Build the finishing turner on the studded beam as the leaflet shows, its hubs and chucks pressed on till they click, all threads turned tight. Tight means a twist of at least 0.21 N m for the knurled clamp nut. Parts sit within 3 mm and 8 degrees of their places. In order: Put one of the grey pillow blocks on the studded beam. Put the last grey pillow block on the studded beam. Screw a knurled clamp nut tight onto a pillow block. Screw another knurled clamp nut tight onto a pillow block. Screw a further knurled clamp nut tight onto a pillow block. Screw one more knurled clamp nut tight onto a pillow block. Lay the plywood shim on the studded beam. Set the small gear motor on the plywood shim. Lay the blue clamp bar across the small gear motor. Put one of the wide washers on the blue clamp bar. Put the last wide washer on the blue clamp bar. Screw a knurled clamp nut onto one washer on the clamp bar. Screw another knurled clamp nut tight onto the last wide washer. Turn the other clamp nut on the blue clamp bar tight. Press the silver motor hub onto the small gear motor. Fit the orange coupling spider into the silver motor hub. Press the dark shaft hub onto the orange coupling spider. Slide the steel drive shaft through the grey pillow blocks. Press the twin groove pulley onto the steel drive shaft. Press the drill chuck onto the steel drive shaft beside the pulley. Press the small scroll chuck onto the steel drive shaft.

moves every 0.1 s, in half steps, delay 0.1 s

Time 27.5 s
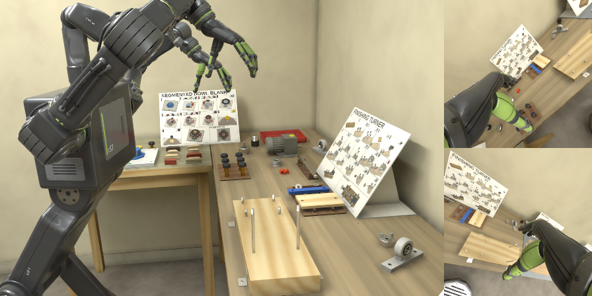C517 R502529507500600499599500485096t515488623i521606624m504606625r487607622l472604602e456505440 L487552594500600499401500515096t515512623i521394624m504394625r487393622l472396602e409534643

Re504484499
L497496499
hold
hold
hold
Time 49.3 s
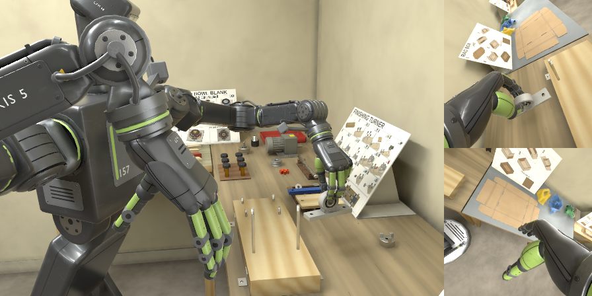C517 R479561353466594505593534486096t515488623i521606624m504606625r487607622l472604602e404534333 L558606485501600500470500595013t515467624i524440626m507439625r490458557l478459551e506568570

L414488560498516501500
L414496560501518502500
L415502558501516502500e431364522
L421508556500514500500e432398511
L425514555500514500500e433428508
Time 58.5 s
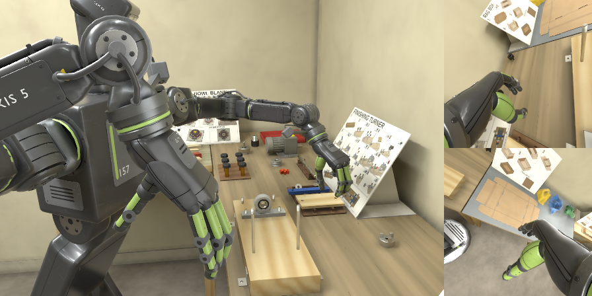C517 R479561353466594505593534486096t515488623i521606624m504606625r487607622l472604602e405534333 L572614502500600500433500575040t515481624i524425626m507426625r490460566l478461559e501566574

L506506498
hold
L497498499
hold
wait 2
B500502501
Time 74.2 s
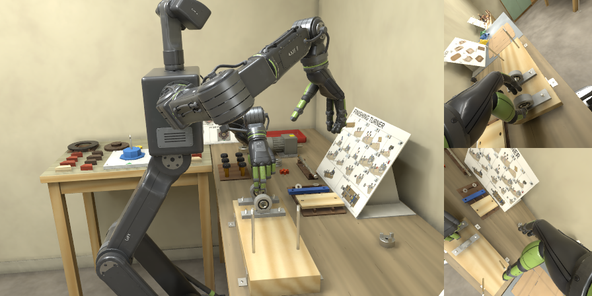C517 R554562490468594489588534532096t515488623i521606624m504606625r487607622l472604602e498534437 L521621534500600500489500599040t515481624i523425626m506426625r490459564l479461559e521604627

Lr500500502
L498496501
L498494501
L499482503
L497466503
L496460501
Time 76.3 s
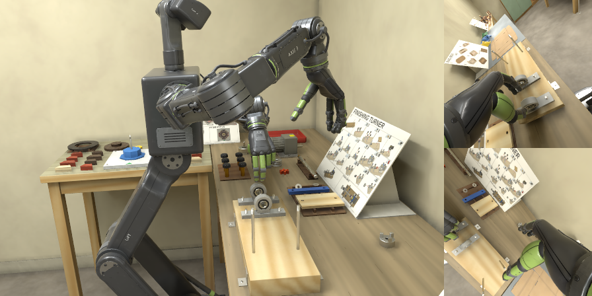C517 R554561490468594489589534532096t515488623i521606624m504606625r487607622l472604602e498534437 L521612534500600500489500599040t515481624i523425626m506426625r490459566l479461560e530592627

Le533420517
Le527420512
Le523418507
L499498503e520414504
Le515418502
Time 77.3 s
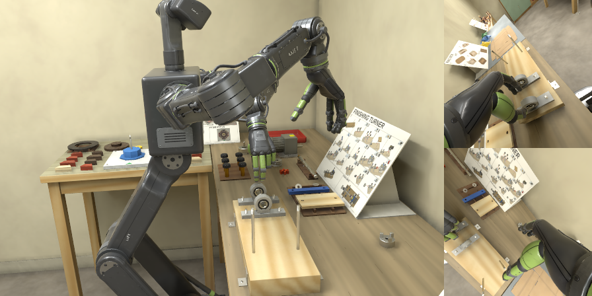C517 R554562490468594489589534532096t515488623i521606624m504606625r487607622l472604602e498534437 L521612534500600500490500599040t515481624i523425626m506426625r490459566l479461560e541548630

hold
hold
hold
L497482503502498499500e500482500
L498462507502496499500e497464503
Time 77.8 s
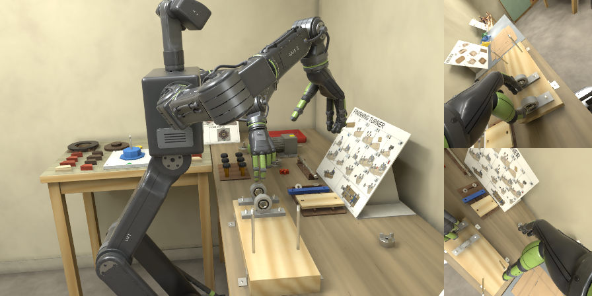C517 R554562490468594489588534532096t515488623i521606624m504606625r487607622l472604602e498534437 L521612534500600500489500599040t515481624i523425626m506426625r490459566l479461560e541547630

L500438513504492501500
L502420520504490501500
L504414532506488500500
L507416544509488501500
L510422553507488502500
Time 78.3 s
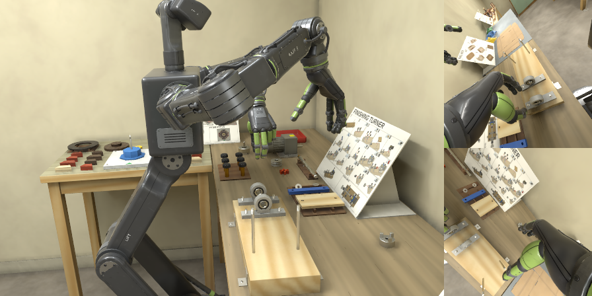C517 R554562490468594489588534532096t515488623i521606624m504606625r487607622l472604602e498534437 L522593540499600505481495598040t515481624i523425626m506426625r490459566l479461560e538533634

L512428563507486502500
L515434573509486501500
L516440579509486503500e460470567
L518448583508486504500
L519452586507488502500
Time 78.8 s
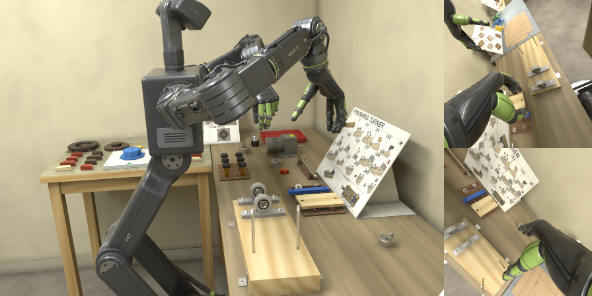C517 R554561490468594489589534532096t515488623i521606624m504606625r487607622l472604602e498534437 L527573561496599511467488594040t515481624i523425626m506426625r490459566l479461560e526522655

L519460588509488503500
L519464588509488503500
L520470590508486504500
L522472590508486504500e451508557
L522476591508488504500e449508552
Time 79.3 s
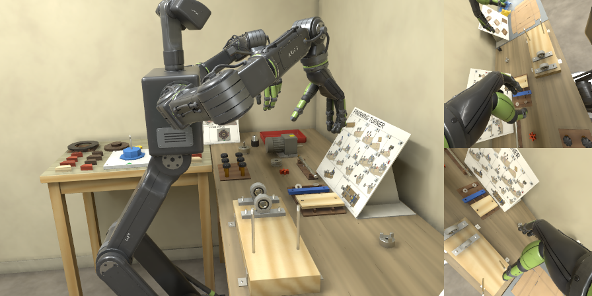C517 R554562490468594489589534532096t515488623i521606624m504606625r487607622l472604602e498534437 L532565583492598517458481589040t515481624i523425626m506426625r490459566l479461560e516524669

L521478594509488503500
L520482596509486503500
L522484596508486504500
L522486596508486504500
L522490596508488504500
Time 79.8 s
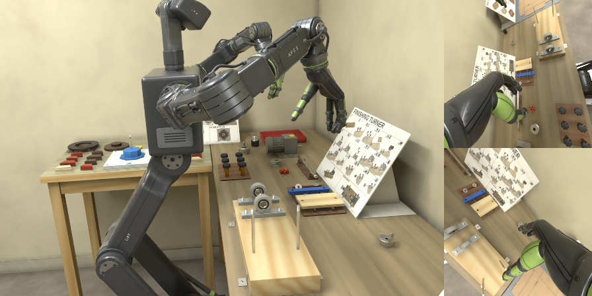C517 R554561490468594489589534532096t515488623i521606624m504606625r487607622l472604602e498534437 L538560609486597522448474581040t515481624i523425626m506426625r490459566l479461560e502528682

L521494594508488504500e464514524
L521496592508488504500e467514521
L519500588508488504500e472514517
L519506580505490503500
L512506559504492501500
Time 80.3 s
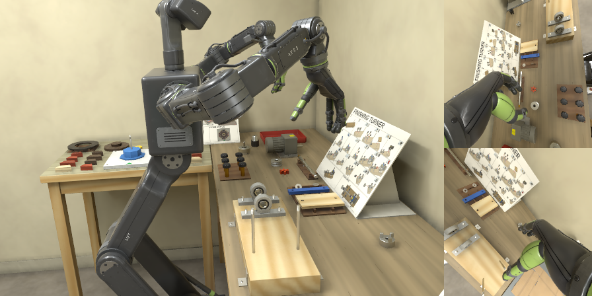C517 R554561491468594488589534532096t515488623i521606624m504606625r487607622l472604602e498534437 L544559634479595525440468573040t515481624i523425626m506426625r490459566l479461560e492533689

L508508537
L503504518503498501500
hold
hold
hold
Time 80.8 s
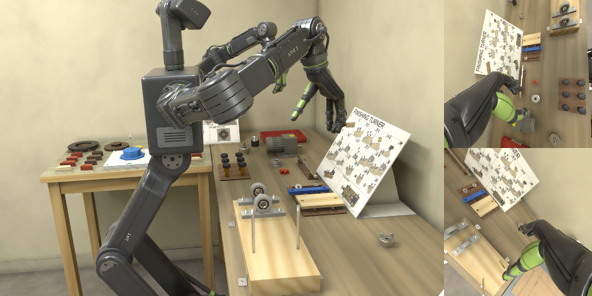C517 R554561490468594488588534532096t515488623i521606624m504606625r487607622l472604602e498534437 L546561641478594526438466571040t515481624i523425626m506426625r490459566l479461560e490535690

hold
hold
L497496499
hold
L497498499
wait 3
Ri499500500m500493500r500499500
Ri497500500m500467494r500480501l501492504
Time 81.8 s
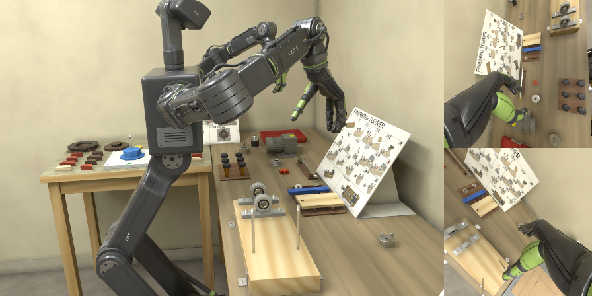C517 R554561491468594488589534532096t515488623i521606624m504606625r487607622l472604602e498534437 L546561641478594526438466571040t515481624i523425626m506426625r490459566l479461560e490535690

Ri495500500m501445473r501448487l503463506
Rm502450457r502438457l507439486
Ri497500500m502474462r502460448l506448460
Rr502488462l504475456
Rm500498493r501499488l500497475
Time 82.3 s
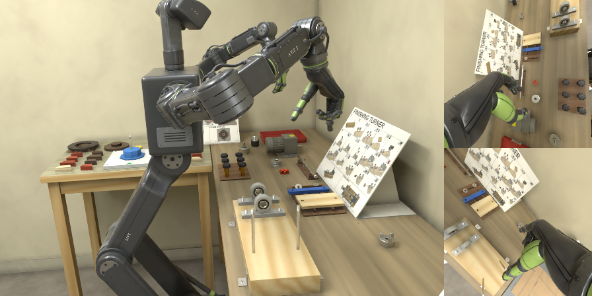C517 R554561490468594488589534532072t515488623i516605624m506544581r490540575l479539578e498534437 L546561641478594526438466571040t515481624i523425626m506426625r490459566l479461560e490535690

Rm500500494r500500498l500500492
R497498503t500505501i500491501r500500497l500501495
R495494512500498500500t500512501i500484501
R491492526501496497500t500515501i500485501
R486490550501492496500t500513500i500487500
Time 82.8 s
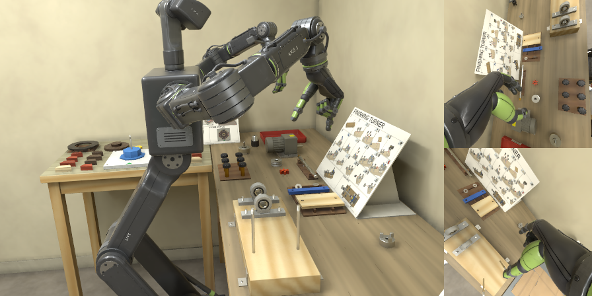C517 R554561492468594488588534532061t515494624i515595625m506544574r490540567l478539560e499534438 L546561641478594526438466571040t515481624i523425626m506426625r490459566l479461560e490535690

R484490574503488495500t500512500i500487500
R480494590503486495500t500513500i500495500 L496498501
R478498597504486492500t500505500i500495500
R478504597504486492500t500504500e538472534
R478506597505484494500t500503500e539470538
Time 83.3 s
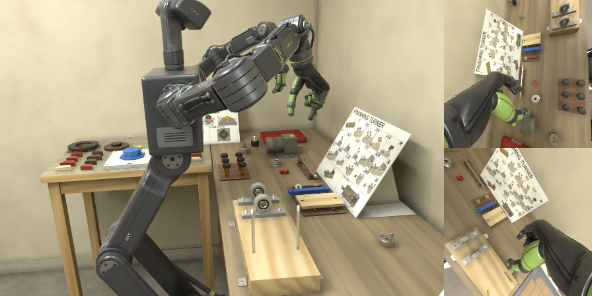C517 R550560512474596487586529542034t515513624i515580625m506544574r490540566l478539560e507529443 L546561641478594526438466571040t515481624i523425626m506426625r490459566l479461560e490535690

R478508597506484494500e543474543
R478512597506484492500t500506499i500492499r500500499e547476548
R477516595506484492500t500499500i500499500r499500500e546478553
R477520595506484494500t500499500i500502500r500500501
R479522593505484494500r500500501
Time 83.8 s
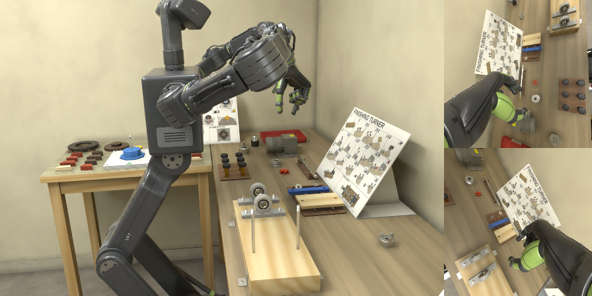C517 R544564541483598487579521557027t515517624i515574625m506544574r490540566l478539560e521520460 L546561641478594526438466571040t515481624i523425626m506426625r490459566l479461560e490535690

R480524590506484494500
R479530588506484494500
R479534586506484494500e539494572
R481538586506484494500
R481544586506484494500
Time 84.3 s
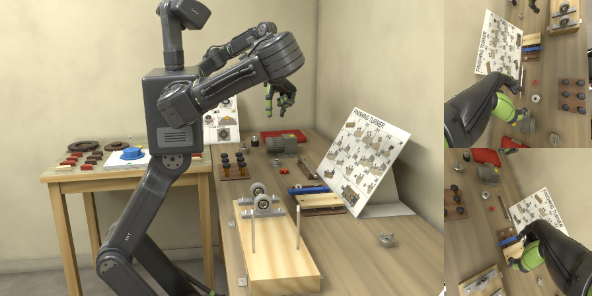C517 R539572564489599489571515569030t515516624i515577625m506544574r490540566l478539560e531518475 L546561641478594526438466571040t515481624i523425626m506426625r490459566l479461560e490535690

R482552581509484495500
R482558577509484495500
R484566570508484493500e528532571
R486574563506484494500
R487578552506484494500
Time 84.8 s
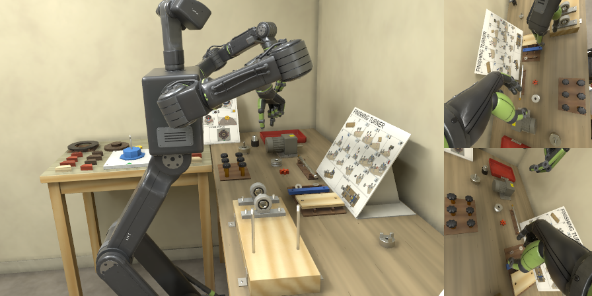C517 R535587587495600494559508580030t515516624i515577625m506544574r490540566l478539560e541524496 L546561641478594526438466571040t515481624i523425626m506426625r490459566l479461560e490535690

R490586541509484495500
R493588530509486495500
R495586518507488496500e512564524
R499566509505492496500
R499540503503496497500
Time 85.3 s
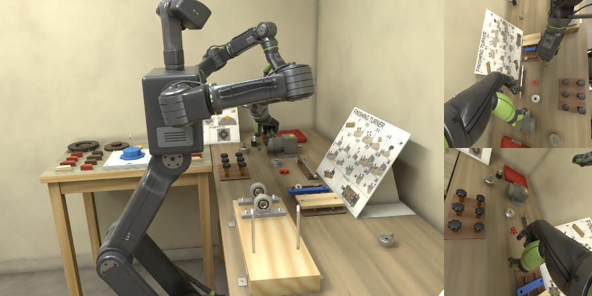C517 R533612599499600500547500588030t515516624i515577625m506544574r490540566l478539560e546543508 L546561641478594526438466571040t515481624i523425626m506426625r490459566l479461560e490535690

R497518499502498499500
hold
hold
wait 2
R499498496
hold
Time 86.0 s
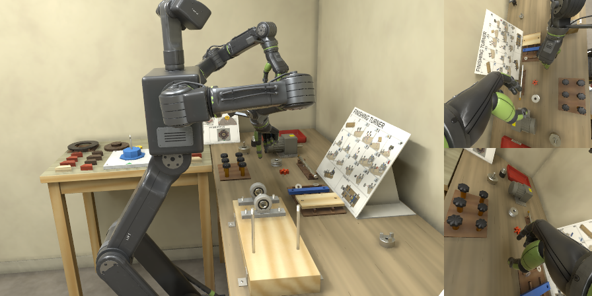C517 R533616600500600501546499589030t515516624i515577625m506544574r490540566l478539560e546545507 L546561641478594526438466571040t515481624i523425626m506426625r490459566l479461560e490535690

hold
hold
B497502500
B488508501
B475516501
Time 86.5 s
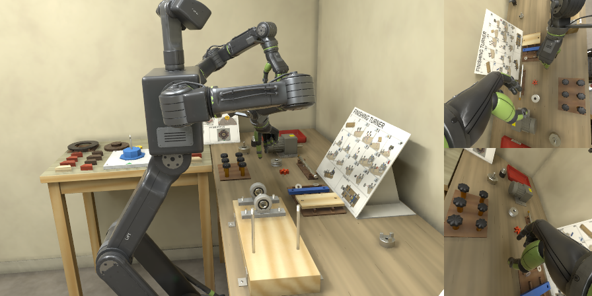C517 R532616600499600501546499589030t515516624i515577625m506544574r490540566l478539560e546545507 L545561641477594526438466571040t515481624i523425626m506426625r490459566l479461560e489535691

B463523502
B456527503
B453529503
B454529502
B460525502
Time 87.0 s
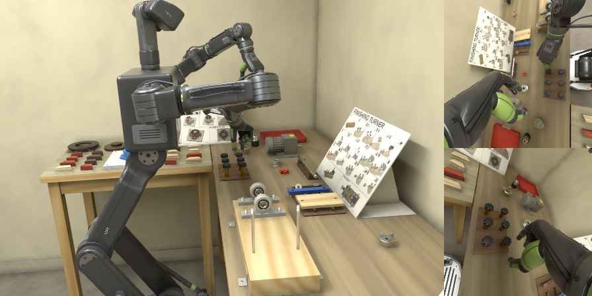C517 R507615614500600501545499590030t515516624i515577625m506544574r490540566l478539560e526545520 L520560656478594525437467570040t515481624i523425626m506426625r490459566l479461560e467535703

B470519502
R506500492 B482511501
hold
hold
hold
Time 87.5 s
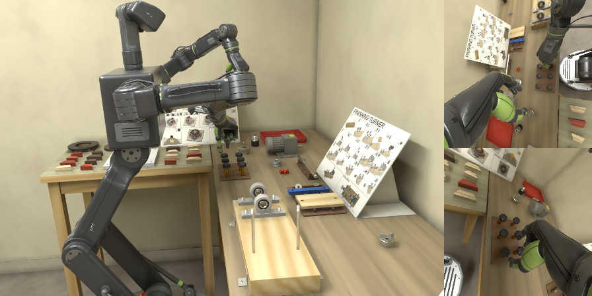C517 R496616620500600501544499590030t515516624i515577625m506544574r490540566l478539560e512545527 L508560662478594525437466570040t515481624i523425626m506426625r490459566l479461560e454535710

hold
hold
hold
hold
hold
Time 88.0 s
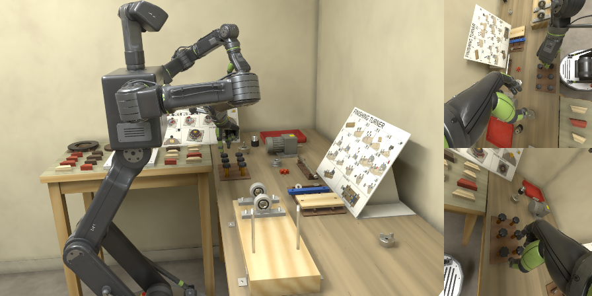C517 R497616620500600501544499590030t515516624i515577625m506544574r490540566l478539560e512545528 L509561662477594525437466570040t515481624i523425626m506426625r490459566l479461560e453535710

hold
hold
hold
R496502501
R496510501
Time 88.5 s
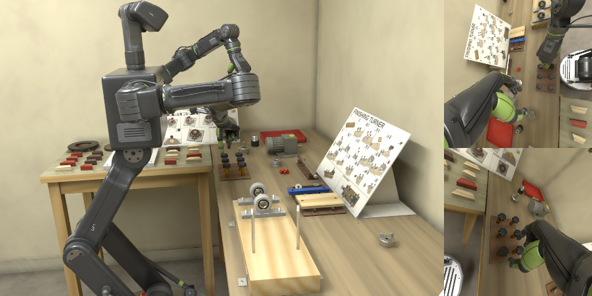C517 R497616620500600501544499590030t515516624i515577625m506544574r490540566l478539560e512545528 L510561662477594525437466570040t515481624i523425626m506426625r490459566l479461560e453535710

R499522498
R501534497
R500540500
R498532501
R497518499
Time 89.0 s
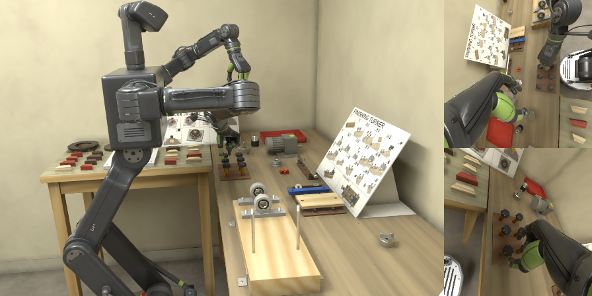C517 R497624621499600501544499590030t515516624i515577625m506544574r490540566l478539560e512551529 L510561662477594525437466570040t515481624i523425626m506426625r490459566l479461560e453535710

R499508496
hold
hold
hold
R499502498
R499508498
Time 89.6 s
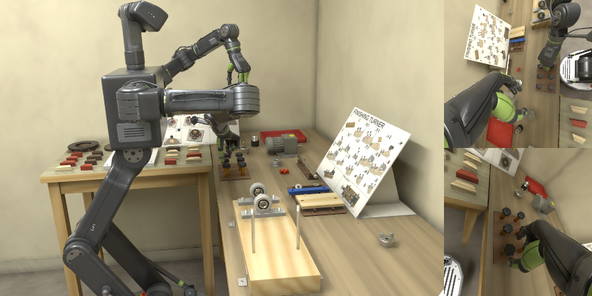C517 R497626620500600501544499590030t515516624i515577625m506544574r490540566l478539560e512554529 L509561662477594525437466570040t515481624i523425626m506426625r490459566l479461560e453535710

R497516499
R497520499500502500500
R497522499
R497520499e499512509
R497514499
